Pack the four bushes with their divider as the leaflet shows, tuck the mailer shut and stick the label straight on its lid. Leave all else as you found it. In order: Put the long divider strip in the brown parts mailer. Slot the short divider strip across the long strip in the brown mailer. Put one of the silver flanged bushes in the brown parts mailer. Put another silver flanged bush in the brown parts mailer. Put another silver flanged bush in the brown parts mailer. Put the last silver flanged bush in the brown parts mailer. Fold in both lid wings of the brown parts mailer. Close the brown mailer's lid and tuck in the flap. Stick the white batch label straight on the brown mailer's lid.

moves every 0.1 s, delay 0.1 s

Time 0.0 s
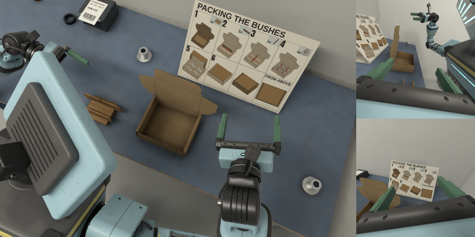C570 R547654307521523595594470486110e546710222 L424691351586513450451495413110e315723356

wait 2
R499501501500500501500
R497503503500500503500e500500504
R494505506499499504500e501501507
R492506508498499505500e502501510
R490507510498499507500e502501512
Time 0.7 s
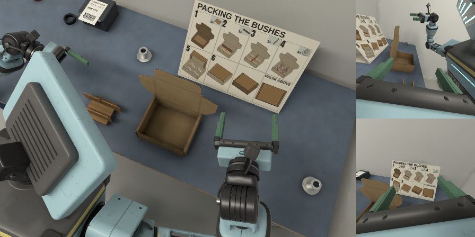C570 R545655308519525595596474487110e547711225 L424691351586513450451495413110e315724356

R487507511498499508500e502502514
R484508513497499508500e502500517
R481508514497499509500e502499518
R478507515497499509500e502497519
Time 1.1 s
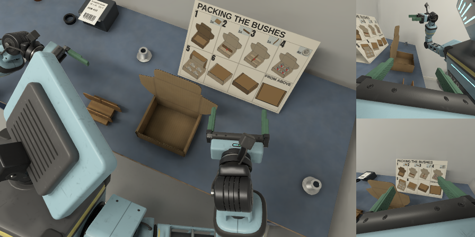C570 R539658313515530594598485489110e548710232 L424691351586513450451495413110e315723356

R476506515496499508500e501493523
R474505515495500507500e501491524
R472504515495500507500e500487524
R472504514495501506500e500487522
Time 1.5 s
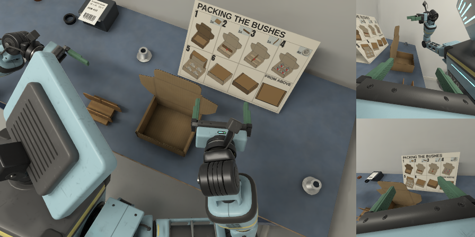C570 R528661320510538592599496490110e548706242 L424691351586513450451495413110e315723356

R472502511496501504500e499486521
R472501509496502503500e498483521
R474500508496502502500e497480519
R477500507496503501500e497480516
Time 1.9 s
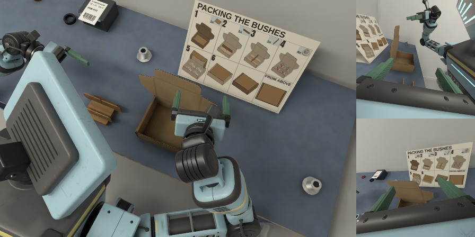C570 R516662325510545589599502488110e547699251 L424691351586513450451495413110e315724356

R480500505497503501500e496481514
R482499503498503500500e496483512
R485499502498503499500e496485510 Le499498499
R488500501498503499500e497487507
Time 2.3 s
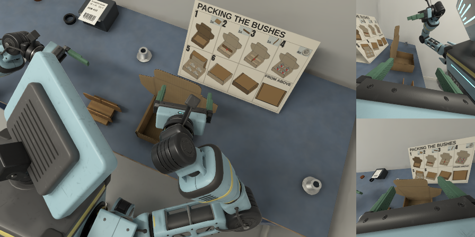C570 R507661327514548586599501483110e545691257 L424691351586513450451495413110e314723356

R491500501e498490504
R495499501499501500500e498492502
R498500500e499497502
Re500500500
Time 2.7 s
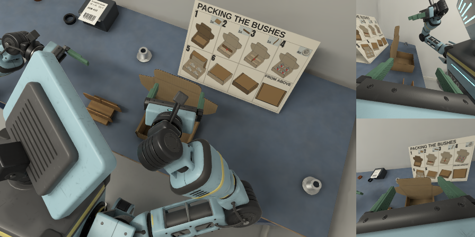C570 R504662327517550585598500480110e545688258 L424692351586513450451495413110e314723356

hold
R500500500
hold
hold
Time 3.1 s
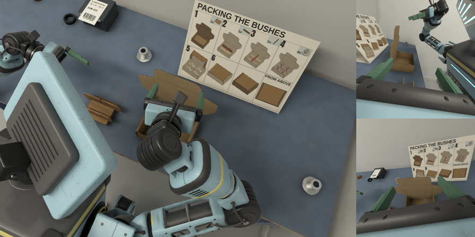C570 R503661327517550585598500480110e545688258 L424691351586513450451495413110e315723356

hold
B498498500
B495493499
B492486499
B488480499
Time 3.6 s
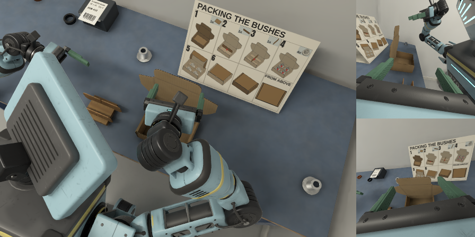C570 R504661325517550585598500480110e547688255 L425691350586513450450495413110e317723353

B484475498
B481472498
B480469498
B478466497
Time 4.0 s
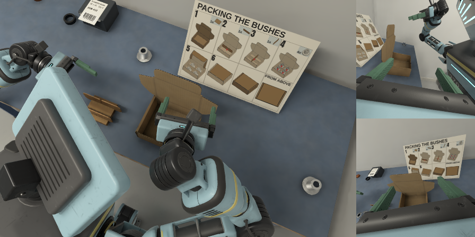C570 R513661314518550585598500480110e555688242 L434691338586513450450495414110e326723342

B477465497
B478465497
B479467498
B480469498
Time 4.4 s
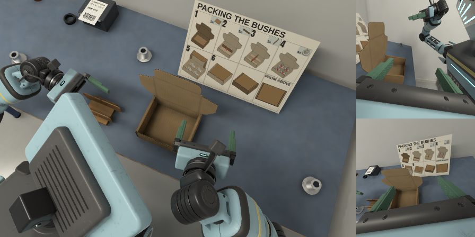C570 R525661297518550585598500479110e566688226 L446691323585513449449495414110e337723328

B482472498
B484476498
B488481498
B492487499
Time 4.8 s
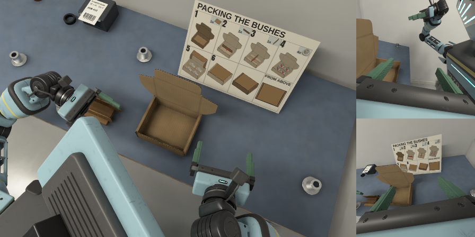C570 R533661285519550584598500478110e573688215 L454691311585513449449495414110e345723318

B495493499
hold
hold
hold
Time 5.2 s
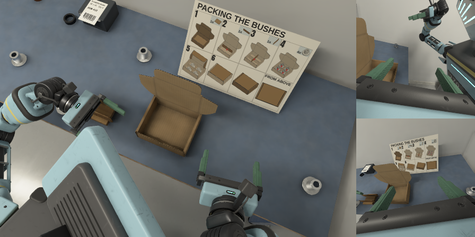C570 R535661282519550584598500478110e574688213 L456691309585513448449495414110e347723316

hold
hold
hold
hold
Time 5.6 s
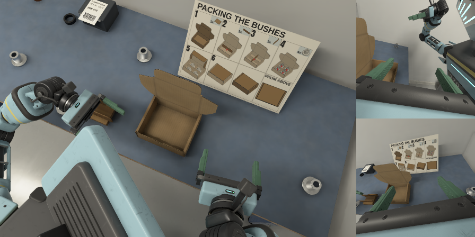C570 R535661283519550584598500478110e574688213 L456691309585513448449495414110e347723316

hold
L494505508502499504460
L487510517505499508460
L481514526507498511460
L477518532508498514460
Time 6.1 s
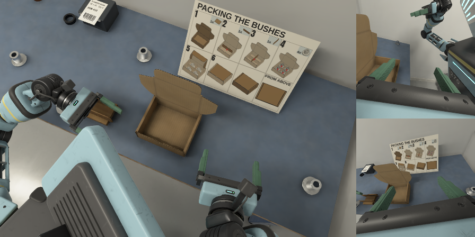C570 R535661283519550584598500478110e574688213 L452694314584522450450495414087e344720316

L475520535509498515460
L474520535509498515464
L474520535509497516500
L474519536510497516500
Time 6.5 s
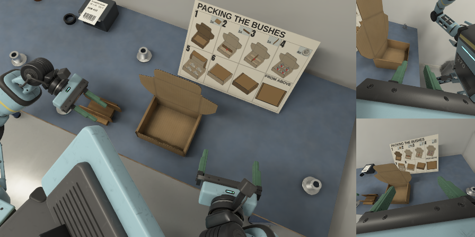C570 R535661283519550584598500478110e574688213 L441703329578546457454496411030e341714316

L474519535510498516500
L474519535509498515500
L474519536509497515500
L474518535509497515500
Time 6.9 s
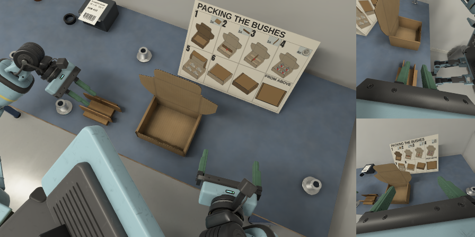C570 R535661283519550584598500478110e574688213 L429711345566568468458498409029e342709317

L478515528508498513500
L484511521506499510500e501490501
L492506512504499506500e501493501
hold
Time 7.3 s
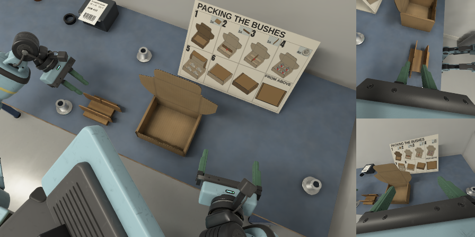C570 R535662283519550584598500478110e574688213 L420717356553581477460500408029e343705318

L500500500500500500500
hold
hold
hold
